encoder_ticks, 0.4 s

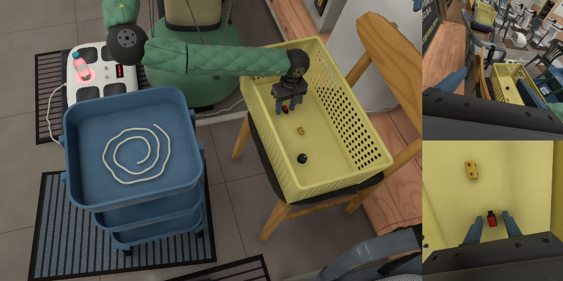R joints 63 -3 -99 87 54 -80 78, 582 326 469, 15 5 -99, 30 -95 0, 44. L joints 25 124 -53 129 -59 -12 -11, 568 631 892, 89 -14 -43, -11 -99 9, 110. Torso joints 466. Camera 1242 13 1471, -47 4 -88, 4 100 2
2764,2019,924,3042,2660,1139,2933,44,2332,3461,1440,3521,1375,1912,1917,110,466

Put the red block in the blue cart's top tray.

2763,2020,924,3041,2660,1141,2931,11,2332,3461,1440,3520,1375,1913,1917,110,466
